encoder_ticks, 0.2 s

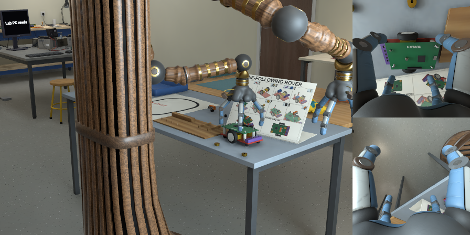R joints 91 70 -108 94 68 -75 -80, 514 -631 968, 0 0 -100, 0 100 0, 195, tips 0 -110 179, 109 0 179, 0 109 179, -109 0 179. L joints -78 19 49 87 -15 -99 -22, 510 -126 872, 1 1 -100, -65 76 0, 166, tips 0 93 179, 93 0 179, 0 -93 179, -93 0 179. Torso joints 563. Base. Camera -1030 -1512 1467, 61 74 -27, 77 -64 -1
3079,2844,823,3122,2820,1194,1137,195,0,-110,179,109,0,179,0,109,179,-109,0,179,1163,2262,2600,3042,1882,917,1803,166,0,93,179,93,0,179,0,-93,179,-93,0,179,563,0,0,2048

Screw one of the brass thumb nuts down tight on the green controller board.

3079,2844,823,3122,2819,1194,1137,195,0,-110,179,109,0,179,0,109,179,-109,0,179,1166,2267,2595,3062,1878,892,1800,166,0,93,179,93,0,179,-1,-93,179,-93,0,179,563,0,0,2048
